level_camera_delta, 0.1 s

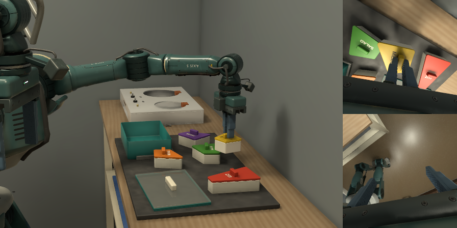R -243 269 770, 0 100 0, -15 0 -99, 110. L 175 469 1494, 1 100 0, 43 0 -90, 11. Base. Camera 603, 0 26 96, 100 0 0

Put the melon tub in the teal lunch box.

R500500500 L463488546500476501489 B500500500
